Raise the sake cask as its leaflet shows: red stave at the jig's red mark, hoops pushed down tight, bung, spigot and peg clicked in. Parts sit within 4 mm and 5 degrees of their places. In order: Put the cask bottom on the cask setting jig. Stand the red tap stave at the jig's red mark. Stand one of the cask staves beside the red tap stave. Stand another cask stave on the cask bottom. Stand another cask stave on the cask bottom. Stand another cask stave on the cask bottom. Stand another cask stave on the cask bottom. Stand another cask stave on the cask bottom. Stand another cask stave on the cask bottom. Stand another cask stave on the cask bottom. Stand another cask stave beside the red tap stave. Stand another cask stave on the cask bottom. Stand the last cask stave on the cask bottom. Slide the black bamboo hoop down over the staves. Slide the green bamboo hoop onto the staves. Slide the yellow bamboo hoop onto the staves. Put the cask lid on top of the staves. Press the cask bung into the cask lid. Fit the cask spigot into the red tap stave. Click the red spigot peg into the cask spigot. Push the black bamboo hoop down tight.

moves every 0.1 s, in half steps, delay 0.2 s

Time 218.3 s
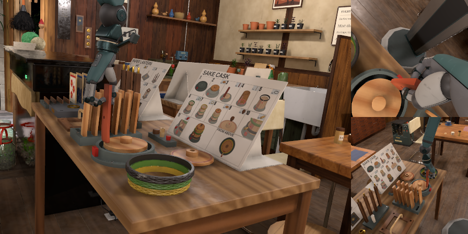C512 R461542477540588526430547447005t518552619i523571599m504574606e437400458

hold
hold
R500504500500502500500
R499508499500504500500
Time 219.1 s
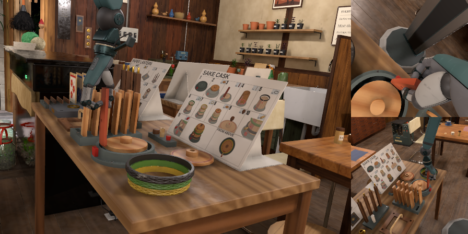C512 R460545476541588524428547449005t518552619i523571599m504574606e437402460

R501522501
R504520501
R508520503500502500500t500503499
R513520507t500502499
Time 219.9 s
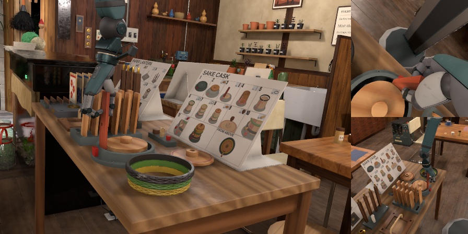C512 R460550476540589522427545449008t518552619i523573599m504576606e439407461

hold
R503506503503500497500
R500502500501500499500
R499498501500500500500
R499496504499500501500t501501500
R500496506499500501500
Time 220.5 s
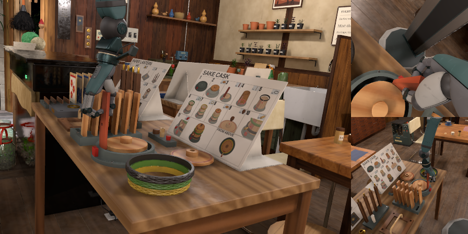C512 R461550476540589522427545449008t518551619i523573599m504576606e439407461

R499498504497500503500
hold
Ri500499500
hold
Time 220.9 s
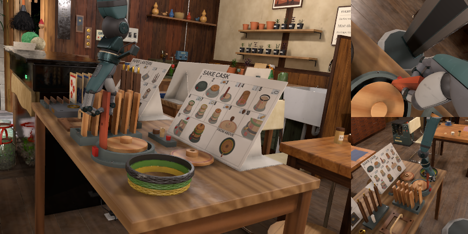C512 R460549476538590519426542448007t518552619i523572599m504575606e439407461

hold
R501504501
R501508501500498500500
R501510501
R503510503500500500500
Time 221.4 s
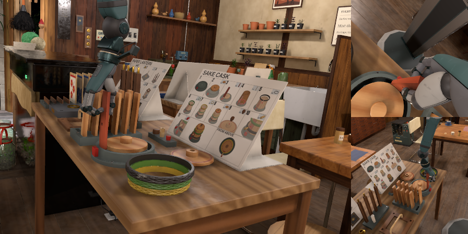C512 R460550477538591519426542448007t518552619i523572599m504575606e439408461

R503510503
Rt499501500
hold
hold
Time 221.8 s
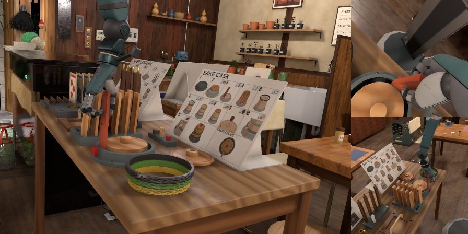C512 R460551476537591519426541447008t518551619i523573599m504575606e439409462

R501502504501500499500t499502499i500499500
R501498504
R504498504
R506500506t501501500
R504502504t502500500
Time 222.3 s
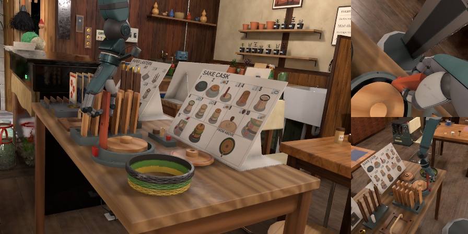C512 R461550477536591518426540447008t517551619i523573600m504576606e439409462

R501506504
R500510503i500499500
R500512503
R501512501
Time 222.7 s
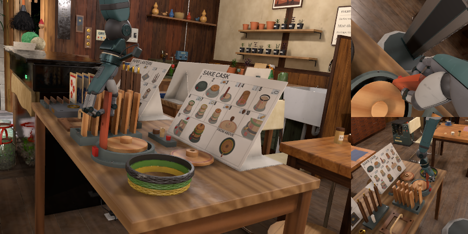C512 R461551477536591518426540447010t519550620i524574599m504576606e440409462

R501512501
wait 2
R500506503
R499500501
R500496500500502500500
R500494500499504499500t499502499
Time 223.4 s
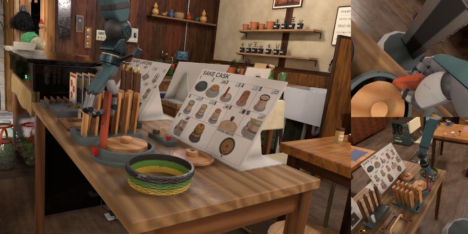C512 R461551477536591518426540447010t519550620i524574599m504576606e440409462

R499494501499504499500
R499496501497504500500t498501500
hold
Rt499501500
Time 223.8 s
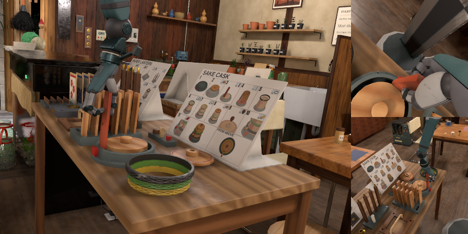C512 R461550477537592517424540448008t518551619i523573600m504575606e439408462

hold
Rt501501499
hold
R500504500t502500500
R500510500
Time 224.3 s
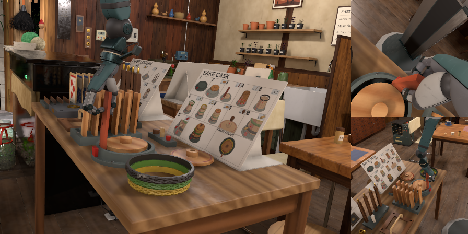C512 R461549477537592515424539449007t518552619i523573600m504575606e439409462

R500514500
R500514500
R500512500501502499500t499501500
hold
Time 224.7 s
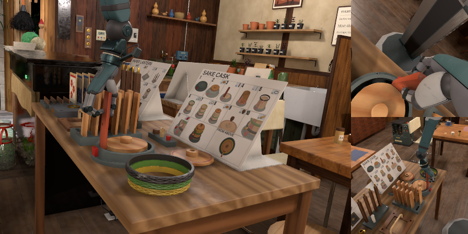C512 R461551477536592515424539448009t519551619i524574600m504576606e440410462

R503506503501500499500t498501499
hold
Rt497494503i500499500m500499500
Rt498493503
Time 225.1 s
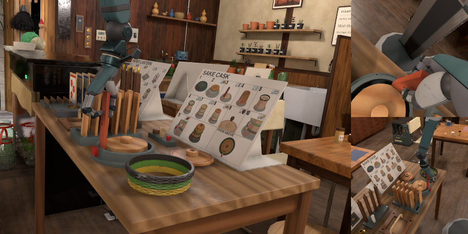C512 R461551476536592514423538449010t517551619i524575600m504577606e440411462

Rt499492503
R501504504t501494502i500499500m500499500
Rt502497501i500499500
Rt502498501i499500500
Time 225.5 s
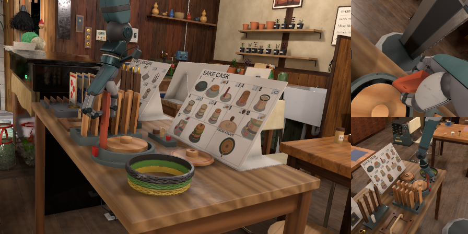C512 R461552477536592515423538449018t515543622i524575600m504577606e440411462

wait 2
Rt499500500
Rt497498500
Rt497497501
Rt498497501
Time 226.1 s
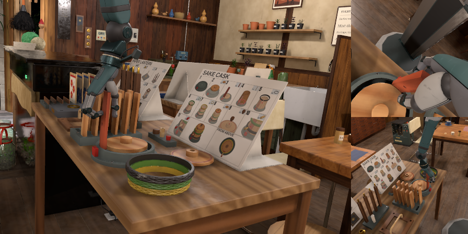C512 R461552477536592515423539449022t517539624i523575600m504577606e440411462

Rt499497501
R500502503m500499500
R500492503503500497500
R501482501506500494500
R504474499509500492500t500499500
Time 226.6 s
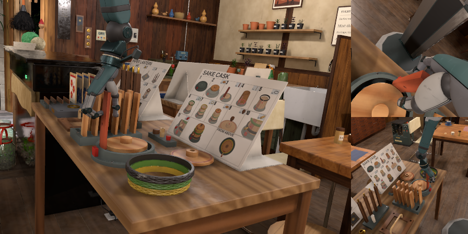C512 R461552477537592515423539449027t514535625i523575600m504577606e440411462

R504470496510500490500
R503468497510500490500
R501468499509500492500
R503470500507500493500
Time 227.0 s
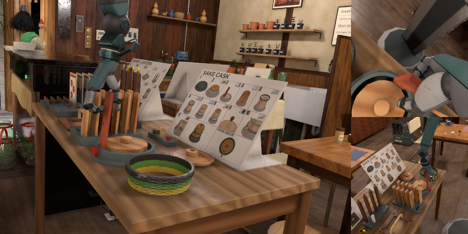C512 R462547477541589520426546451027t514534625i523575600m504576606e439404460

R503474500506500494500
R501484499
R500496500501500499500
hold
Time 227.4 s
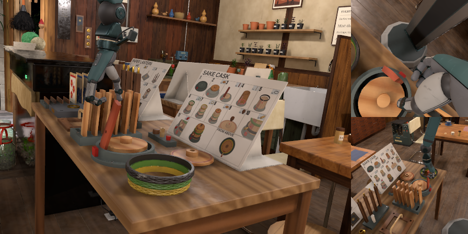C512 R463540477546585526428553454027t514534625i523575600m504576606e436398457

hold
R507500487
R517500475
R525500465501500501500
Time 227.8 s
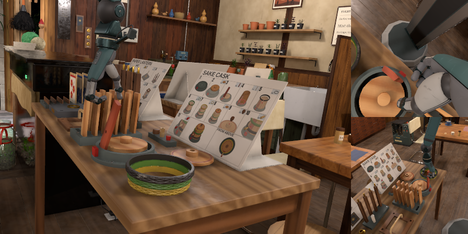C512 R463539477546585526429553455027t514534625i523575600m504576606e436397457

R526504461
R522514471
R513522485
R507522496
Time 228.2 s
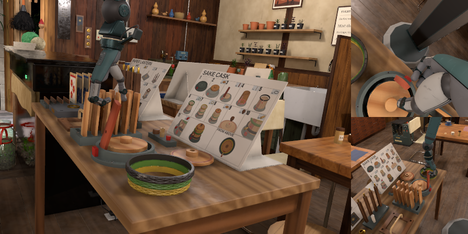C512 R467540470546585527428553455027t514534625i523575600m504576606e440397452

R507518502
R504510501
hold
hold
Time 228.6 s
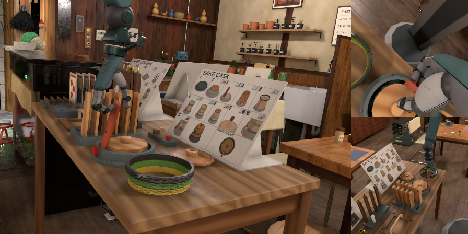C512 R470544468546585527428553455027t514534625i523575600m504576606e443401452

Rt501508498
hold
Rt501508498m500499500
Rt502508497
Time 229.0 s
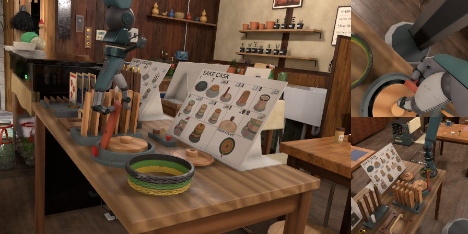C512 R470544468546585527428553455024t515537624i523575600m504576606e444401452

Rt502508497
Rt502508497
Rt501507497
Rt501507497
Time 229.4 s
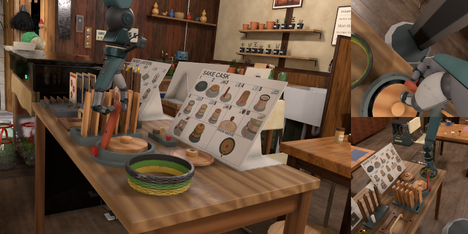C512 R470544468546585527428553455014t517547621i523575600m504576606e444401452

Rt501507496
Rt502507496
Rt502507496
Rt502507496
hold
R499502504
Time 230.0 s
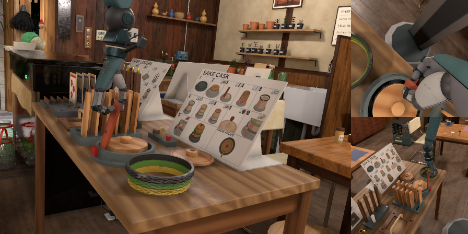C512 R470544468546585527428553455007t518554618i523575600m504577605e444401452

R494502508
R490500513
R488500514
R487500515500500500500
R484502518
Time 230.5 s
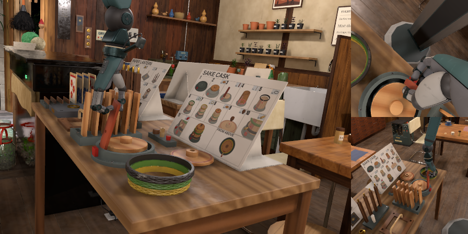C512 R469544470546585527428553455007t519554618i523575600m504577605e443401453

R484502518
R486504517500500500500
R488504517
R491502514501500499500
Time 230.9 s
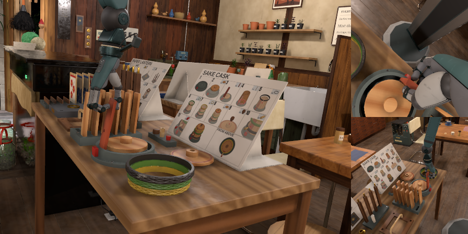C512 R466544474546585526428553454007t519554617i523575600m504577605e440401456

R493502510
R496502507
R499502504500500500500
hold
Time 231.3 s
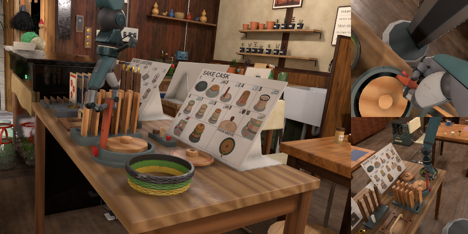C512 R463545477546585527429553454007t519555617i523575600m504577605e438402458

hold
R499500499
R499498496
R499500496
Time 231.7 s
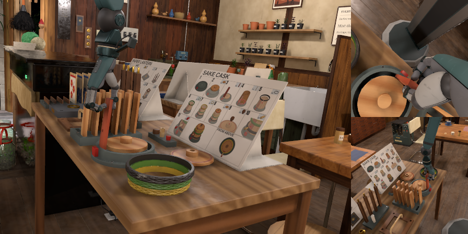C512 R463545477546585527429553454007t519555617i523575600m504577605e438402459

R499502499
hold
hold
hold
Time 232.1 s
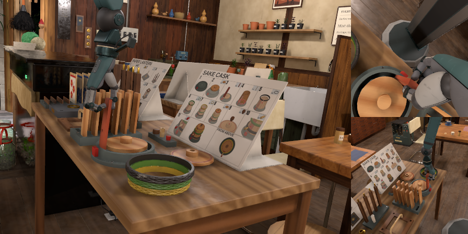C512 R463545477546585527429553454006t519555617i523575600m504577605e438402459

Rt498493503m500499500
hold
Rt497493503
Rt498495502m500501500
Rt499499501
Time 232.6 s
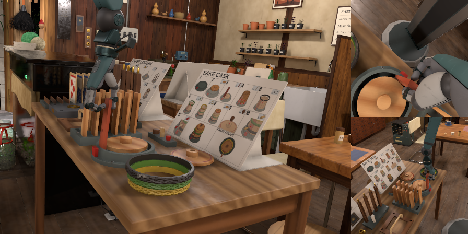C512 R463545477546585527429553454010t518551619i523575600m504576605e438402459

Rt500501501
hold
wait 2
R499480499
R499458499
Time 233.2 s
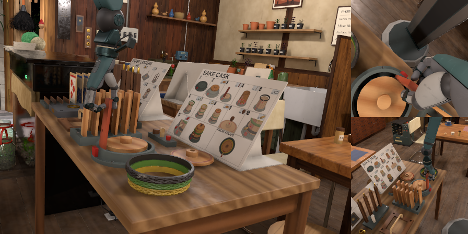C512 R463545477546585527429553454013t517548621i523575600m504577605e438402459

R500434503500508500500
R501424510499520499500
R507448524497542497500
R512482536497562494500
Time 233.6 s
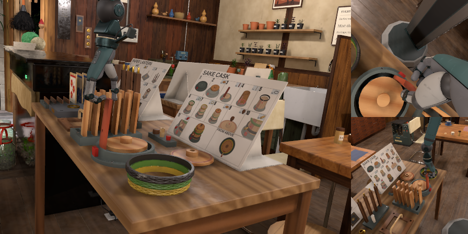C512 R463537477547584526428553456013t517548621i523575600m504577605e435395456

R516500540497570494500
R516502540497570494500
R512500538499570493500
R511500537500572494500
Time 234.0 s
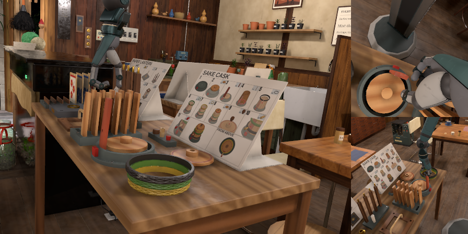C512 R465530482556583503418555487013t517548621i523575600m504577605e432393457

R512500538499572496500
R512502538499572496500
R509502538500570494500
R508500537500570494500
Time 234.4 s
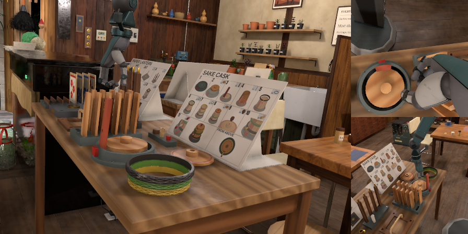C512 R467530490552581472425559529013t517548621i523575600m504577605e432398460

R506500538499570496500
R508500540499572496500
R508500540501572496500
R506500541501572496500
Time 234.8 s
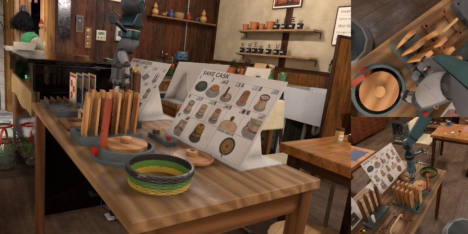C512 R468530497532579448452561563013t517548621i523575600m504577605e433404464

R505500543501570496500
R505502543501570496500
R506502544500572497500
R506500544500572497500
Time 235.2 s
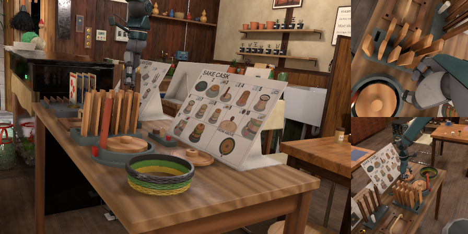C512 R469530506503578438493562578013t517548621i523575600m504577605e435409466

R508500545501572496500
R506500547503570497500
R506502547501570499500
R508504545501568499500
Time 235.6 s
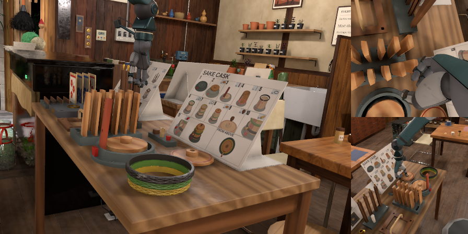C512 R469530516472579445536562570013t517548621i523575600m504577605e435415468

R507526535501552499500
R504548524501534499500
R503556511501518499500
R500554503
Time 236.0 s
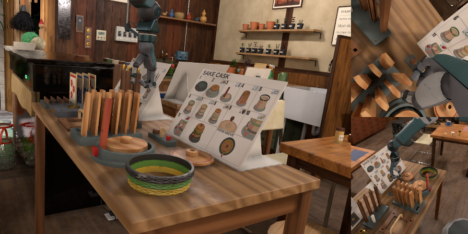C512 R470532526451579464565561546013t517548621i523575600m504577605e436423470

R497546497
R493536496
R494520497
R497508497
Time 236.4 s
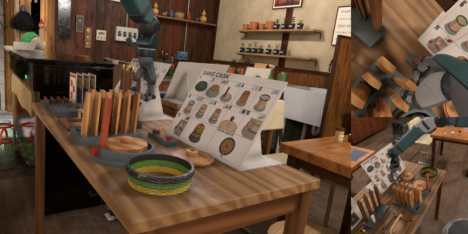C512 R470544528448579469568561541013t517548621i523575600m504577605e437433472

hold
hold
hold
hold
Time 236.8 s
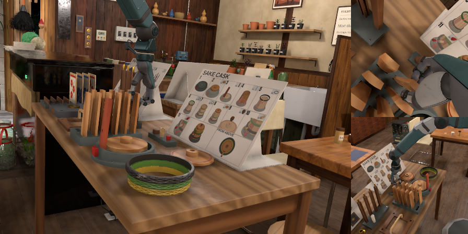C512 R469547528448580469568560541013t517548621i523575600m504577605e437434472

Rt502507497
hold
Rt502507496
Rt501507496
Rt501507496
Rt501507496
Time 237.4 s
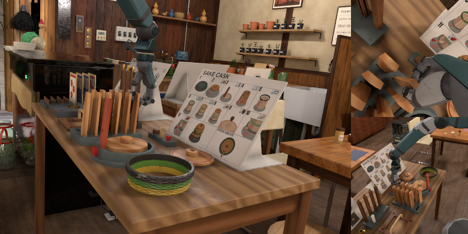C512 R469547528448580469568560541006t519555618i523575600m504578605e437434472

hold
Rm500499500
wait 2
R500482500
R503460497500498500500
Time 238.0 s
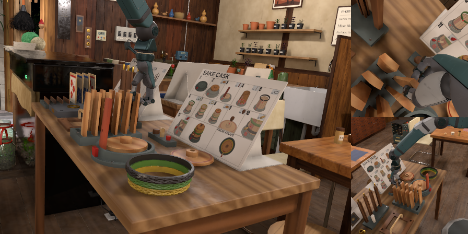C512 R469547528448580469568560541006t519556617i523576600m504578605e437434472

R510440487500488500500
R520430469500476500500
R526442438500464500500
R523464408500458500500
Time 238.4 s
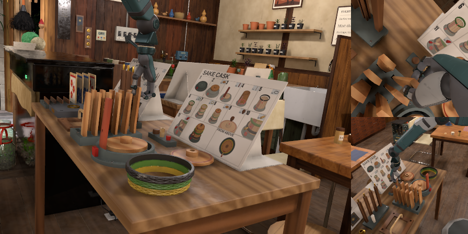C512 R470539526450580467567560544006t519556617i523576600m504578605e437427471

R507484390499464501500
R491494381499472501500
R481500379499478501500
R479500378500480500500
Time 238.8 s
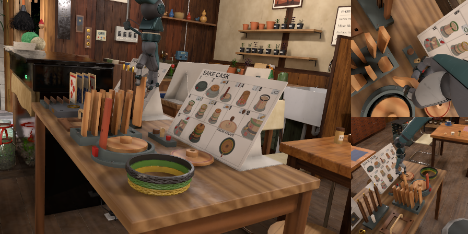C512 R474531508461580455553560560006t519556617i523576600m504578605e439411463

R481500379500482500500
R481502385499484501500
R475510405499488501500
R467518429499494501500
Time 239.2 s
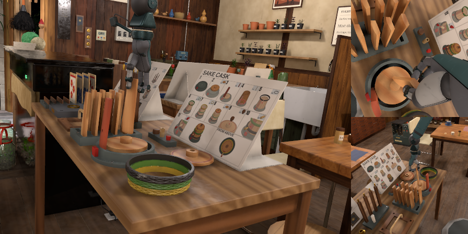C512 R470531478469580449542559569006t519556617i523576600m504578605e441396450

R468520453
R475518474
R486510488
hold
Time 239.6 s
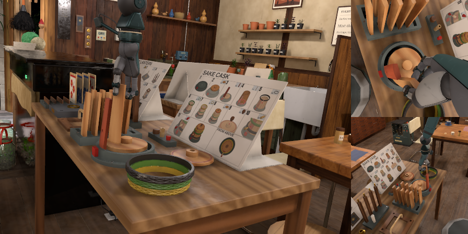C512 R464534465471580447539560570006t519556617i523576600m504578605e442394447

hold
hold
R501504507500494500500
R501508513500488500500
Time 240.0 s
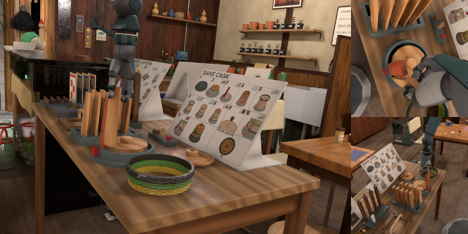C512 R462535463471580447539560570006t519556617i523576600m504578605e443394447

R498514510
R497518503
R500522497
R500526497
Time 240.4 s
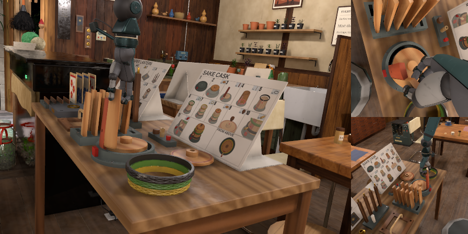C512 R462537465473580446535560572006t519556617i523576600m504578605e443396449

R499530496
R497530494
R496520496
R499506499
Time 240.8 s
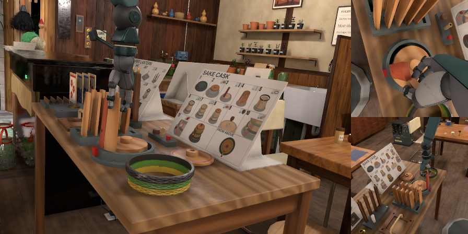C512 R462543464473580446535560572006t519556617i523576600m504578605e445401450

hold
hold
Rt499493504m500499500
Rm500499500
Rt499493503m500501500
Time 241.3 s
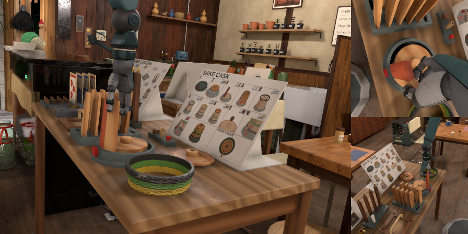C512 R462545464474580446535560572006t519556617i523576600m504578605e446403451

Rt499495502i500501500m500501500
Rt499498500
hold
hold
Rt500501500
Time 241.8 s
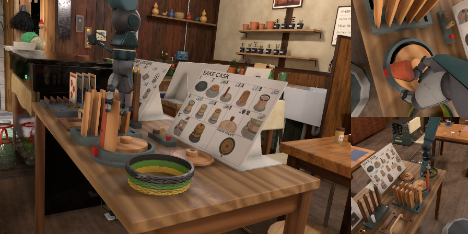C512 R462545464474580446535560572013t517549621i523576600m504578605e446403451

Rt500501500
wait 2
R500482500
R500460503
R501434513500502500500
R502422531500508500500
R503448572500518500500
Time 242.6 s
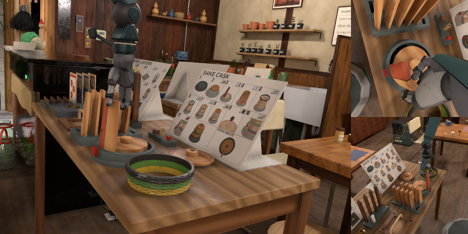C512 R462537465473580446535560572013t517549621i523576600m504578605e442396449

R504484608500526500500
R505500623499532501500
R505502626499534501500
R504500625500536500500
